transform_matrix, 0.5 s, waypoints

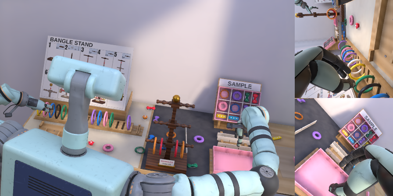R 653 -358 934, 0 0 -100, 96 28 0, 38, tips 12 14 104, 18 65 106, 3 65 105. L 540 465 841, 72 1 -70, -15 98 -13, 13, tips 12 -27 105, 18 -51 106, 4 -52 106. Base. Camera -542 -430 1801, 79 31 -53, 41 -91 9
right matrix: -0.280 0.960 0.001 0.653 0.960 0.280 -0.003 -0.358 -0.003 0.000 -1.000 0.934; gripper: 0.038; thumb: 0.012 0.014 0.104; index: 0.018 0.065 0.106; middle: 0.003 0.065 0.105
left matrix: -0.680 -0.148 0.718 0.540 -0.198 0.980 0.015 0.465 -0.706 -0.132 -0.696 0.841; gripper: 0.013; thumb: 0.012 -0.027 0.105; index: 0.018 -0.051 0.106; middle: 0.004 -0.052 0.106
base: 0.000 0.000 0.000

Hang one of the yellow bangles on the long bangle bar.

right matrix: -0.280 0.960 0.000 0.654 0.960 0.280 -0.002 -0.358 -0.002 0.000 -1.000 0.934
left matrix: -0.675 -0.196 0.711 0.561 -0.203 0.976 0.076 0.553 -0.709 -0.093 -0.699 0.817; gripper: 0.012; thumb: 0.012 -0.026 0.105
